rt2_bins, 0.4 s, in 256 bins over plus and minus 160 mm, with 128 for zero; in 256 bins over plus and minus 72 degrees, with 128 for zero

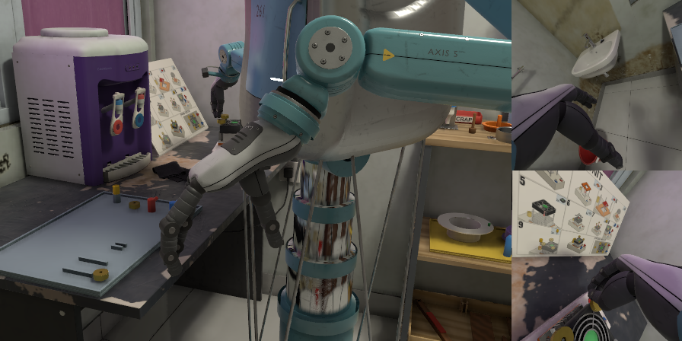R -43 -683 840, 1 0 -100, -12 -99 0, 0, tips 17 45 121, 23 54 124, 6 54 123. L 351 340 921, 0 0 -100, -100 0 0, 96, tips 15 12 123, 21 -106 124, 4 -106 125. Base. Camera 533 788 1163, -41 -86 -31, -90 43 2

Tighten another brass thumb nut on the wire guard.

0 128 128 141 128 128 128 216 127 115 132 128 136 130 129 137 130 128 128 128 128 128 128 0 128 128 128 128 128 128 128 128 128 128 128 128
